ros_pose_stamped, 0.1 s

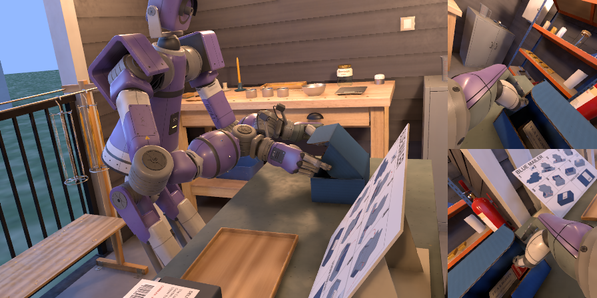R 548 -95 105, 74 53 -42, 59 -81 0, 27, tips 15 18 125, 15 77 126, 6 43 73, -10 40 66. L 548 95 103, 83 -36 -42, -40 -92 0, 0, tips 15 -40 124, 16 -55 125, 7 -45 62, -10 -43 56. Base. Camera 763 -1093 468, -43 86 -28, 90 41 -11
right_pose: {position: {x: 0.5479, y: -0.0948, z: 0.1045}, orientation: {x: -0.802, y: -0.260, z: -0.512, w: 0.164}}
right_gripper: {position: 0.0266}
right_thumb: {thumb_x: 0.0148, thumb_y: 0.0184, thumb_z: 0.1245}
right_index: {index_x: 0.0150, index_y: 0.0773, index_z: 0.1255}
right_middle: {middle_x: 0.0065, middle_y: 0.0426, middle_z: 0.0733}
right_ring: {ring_x: -0.0100, ring_y: 0.0405, ring_z: 0.0658}
left_pose: {position: {x: 0.5480, y: 0.0947, z: 0.1030}, orientation: {x: 0.825, y: -0.173, z: 0.528, w: 0.110}}
left_gripper: {position: 0.0000}
left_thumb: {thumb_x: 0.0154, thumb_y: -0.0401, thumb_z: 0.1239}
left_index: {index_x: 0.0162, index_y: -0.0550, index_z: 0.1252}
left_middle: {middle_x: 0.0066, middle_y: -0.0447, middle_z: 0.0624}
left_ring: {ring_x: -0.0103, ring_y: -0.0427, ring_z: 0.0559}
base: {forward: 0.0000, left: 0.0000, turn_left: 0.000}

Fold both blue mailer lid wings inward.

right_pose: {position: {x: 0.5266, y: -0.0998, z: 0.1176}, orientation: {x: -0.811, y: -0.298, z: -0.475, w: 0.163}}
right_gripper: {position: 0.0416}
right_thumb: {thumb_x: 0.0148, thumb_y: 0.0089, thumb_z: 0.1241}
right_index: {index_x: 0.0154, index_y: 0.0865, index_z: 0.1249}
right_middle: {middle_x: 0.0065, middle_y: 0.0431, middle_z: 0.0740}
right_ring: {ring_x: -0.0100, ring_y: 0.0404, ring_z: 0.0659}
left_pose: {position: {x: 0.5478, y: 0.0931, z: 0.1013}, orientation: {x: 0.825, y: -0.175, z: 0.525, w: 0.112}}
left_thumb: {thumb_x: 0.0144, thumb_y: -0.0518, thumb_z: 0.1198}
left_index: {index_x: 0.0181, index_y: -0.0428, index_z: 0.1208}
left_middle: {middle_x: 0.0066, middle_y: -0.0448, middle_z: 0.0623}
left_ring: {ring_x: -0.0103, ring_y: -0.0427, ring_z: 0.0558}
